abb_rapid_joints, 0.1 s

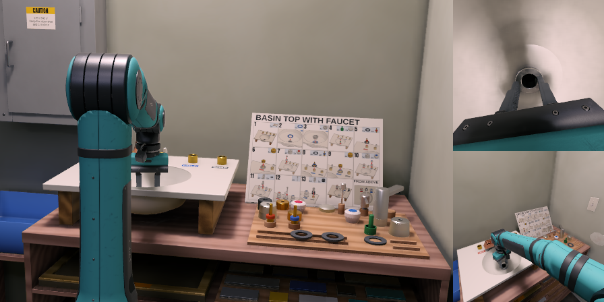R joints 1 -3 111 0 71 -8, 614 -5 878, -1 0 -100, -12 99 0, 37. Base. Camera -841 -192 1328, 98 -2 -21, -2 -100 3
MoveAbsJ [0.6,-2.6,111.3,0.2,71.5,-7.6], vmax, fine, tool0;
g_MoveTo 36.6;
Set_base [0.0,0.0,0.0];

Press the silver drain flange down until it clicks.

MoveAbsJ [3.5,-4.3,107.0,0.5,77.4,-10.5], vmax, fine, tool0;
Set_base [0.1,0.0,0.0];
